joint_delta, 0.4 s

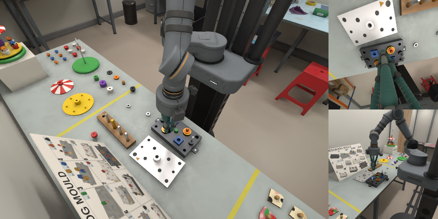R joints 52 -91 29 116 -12 42 0, 414 86 117, 0 -1 -100, 49 -87 1, 10. Torso joints 768. Base. Camera 694 293 657, -48 -41 -78, -67 74 3

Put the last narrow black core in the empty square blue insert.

R488439571496529421589490 T501
